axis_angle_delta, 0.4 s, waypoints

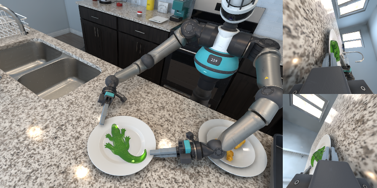R 630 -279 23, 84 48 -27, -4 -44 -90, 6. L 620 -21 22, 52 -81 -25, 4 -27 96, 4. Camera 942 88 597, -66 -38 -65, -56 83 8

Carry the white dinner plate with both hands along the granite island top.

right position: -0.1 0.1 0.0; rotation: -0.89 -0.43 0.12 0.3; gripper: 2.1
left position: 0.0 0.0 0.1; rotation: 1.00 -0.03 0.00 0.5; gripper: 1.6
